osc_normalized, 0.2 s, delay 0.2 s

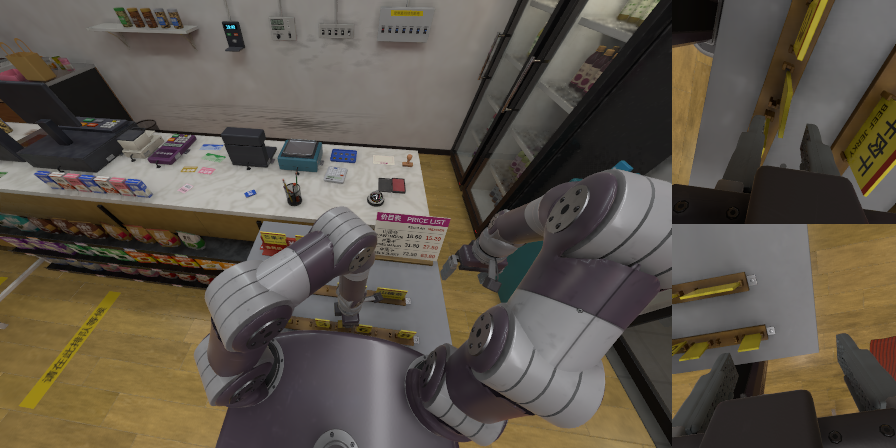R 344 -320 325, 1 0 -100, 0 -100 0, 94. L 254 -7 120, 0 0 -100, 99 17 0, 36. Base. Camera 18 7 914, 63 7 -78, 11 -99 0

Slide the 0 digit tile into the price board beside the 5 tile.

[0.000, 0.000, 0.000, 0.000, 0.000, 0.000, -1.00, -0.011, 0.027, -0.068, 0.000, 0.004, -0.014, 0.24, 0.000, 0.000, 0.000]
